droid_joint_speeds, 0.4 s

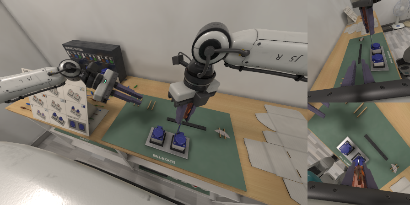R joints 104 16 -92 102 -76 89 47, 386 -12 218, 0 0 -100, 62 -78 0, 25. L joints 48 81 -53 117 -54 48 -69, 431 188 216, 26 -79 -55, -96 -19 -19, 20. Torso joints 378. Base. Camera 145 25 546, 64 21 -74, 31 -95 0

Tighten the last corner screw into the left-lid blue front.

[-0.15, 0.00, 0.16, -0.01, -0.11, 0.15, -2.24, 1.00, 0.00, 0.00, 0.00, 0.00, 0.00, 0.00, 0.00, 0.84, 0.000, 0.000, 0.000, 0.000]
